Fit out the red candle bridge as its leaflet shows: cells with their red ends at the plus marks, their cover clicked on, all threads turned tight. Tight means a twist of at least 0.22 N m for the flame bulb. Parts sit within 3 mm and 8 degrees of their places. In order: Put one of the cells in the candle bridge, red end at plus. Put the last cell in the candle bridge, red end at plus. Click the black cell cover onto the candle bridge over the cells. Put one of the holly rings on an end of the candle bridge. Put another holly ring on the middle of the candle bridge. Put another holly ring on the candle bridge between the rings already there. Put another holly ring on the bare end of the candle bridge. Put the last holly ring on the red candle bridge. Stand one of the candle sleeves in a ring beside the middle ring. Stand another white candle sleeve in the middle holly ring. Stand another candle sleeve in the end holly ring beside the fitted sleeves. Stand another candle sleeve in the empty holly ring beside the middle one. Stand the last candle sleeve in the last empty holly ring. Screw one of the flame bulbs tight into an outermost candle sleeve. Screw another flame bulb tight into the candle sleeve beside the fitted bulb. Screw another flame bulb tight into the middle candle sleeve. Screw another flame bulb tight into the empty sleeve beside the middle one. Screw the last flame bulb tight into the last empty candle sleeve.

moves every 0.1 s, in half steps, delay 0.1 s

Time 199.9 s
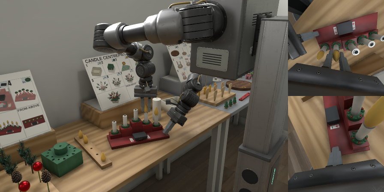C521 R525656530441578479467500594000e583575604 L503629540500600500406500535021e464532503

L498500500500630500500
L498500500500630500500e508470517
L498500500500630500500
L498500500500628502500
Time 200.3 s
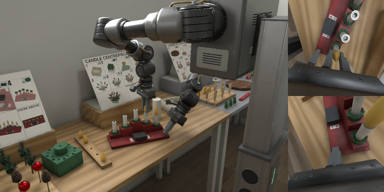C521 R525656530441578479467500594000e583575604 L503629540500600500469500595021e465526506

L498500500500630502500e510472518
L498500500500628500500
L498500500500630500500e505492507
L498500502500630502500
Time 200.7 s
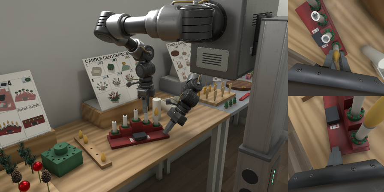C521 R525656530441578479467500594000e583575604 L503630540500600500555500583021e466522508

L498500502500630500500e500500500
L498500502500630500500
L498500502500628500500e500500500
L498500502500632502500e500502500
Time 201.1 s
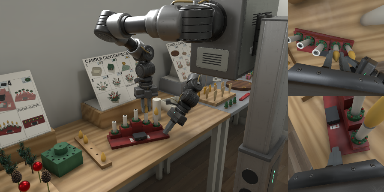C521 R525656530441578479467500594000e583575604 L503630540500600500600500509021e467521509

L498500502500630500500e497506495
L500500502500630500500e500502500
L500500502500628500500
L500500502500630500500e500500500
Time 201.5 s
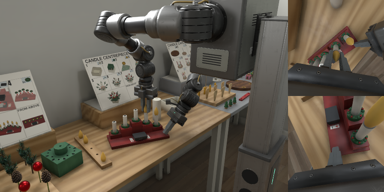C521 R525656530441578479467500594000e583575604 L503630540500600500569500427021e467522509

L498500500500630500500
L498500500500634500500e497504495
L498500500500608500500
L498500500500558500500
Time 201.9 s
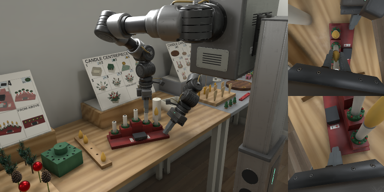C521 R525656530441578479467500594000e583575604 L503630540500600500493500400021e466522508

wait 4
L502500500
L502500498
hold
hold
L502500498500502500510
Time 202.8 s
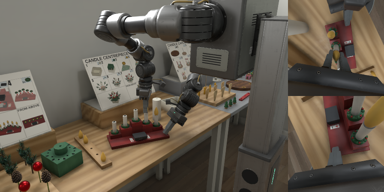C521 R525656530441578479467500594000e583575604 L502630540500600500485500401021e467522509

L502500498500502500508
hold
hold
hold
hold
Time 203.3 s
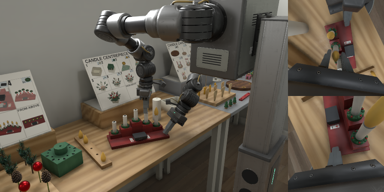C521 R525656530441578479467500594000e583575604 L503630540499600500484500401031e467522509

L500490500
L500470500
L498446500500498500515
L496426497500496500500
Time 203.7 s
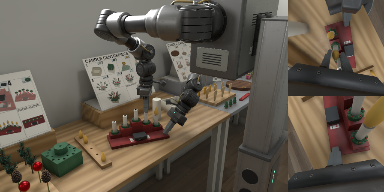C521 R525656530441578479467500594000e583575604 L503626540499600500484500401029e466517508

L491430491500488500500
L482450483500478498500
L467478463498458498500
L448500442498432500500
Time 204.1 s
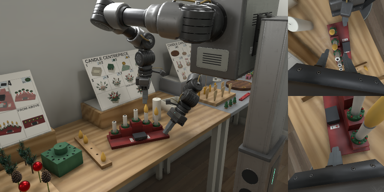C521 R525656530441578479467500594000e583575604 L501614537500600501495501400044e462509502

L436516424500412500500
L431528415500402500500
L431536414500400500500e454532399
L432540412500398500500e461530393
